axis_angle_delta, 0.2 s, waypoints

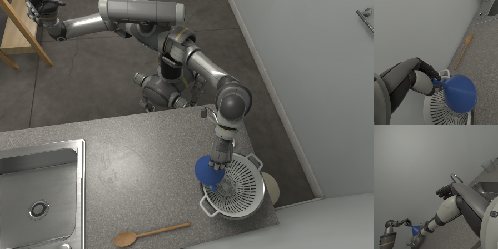R 587 -110 436, -7 100 -3, 99 7 10, 81, tips 13 -10 103, 18 89 104, 3 90 105, -11 90 102, -24 88 86. L 657 606 269, 4 12 -99, -95 -32 -7, 8, tips 13 -30 104, 18 -50 105, 3 -51 105, -10 -46 102, -23 -48 92. Camera 884 581 908, -40 -17 -90, -55 83 9

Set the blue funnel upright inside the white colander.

right position: -0.1 0.0 0.0
left position: -1.0 5.3 -0.2; rotation: 0.10 0.00 1.00 5.0; gripper: 0.0; thumb: 0.0 -1.1 -0.3; index: -0.1 0.5 -0.2; middle: 0.1 0.6 -0.2; ring: 0.0 0.0 0.0; little: 0.0 0.0 0.0
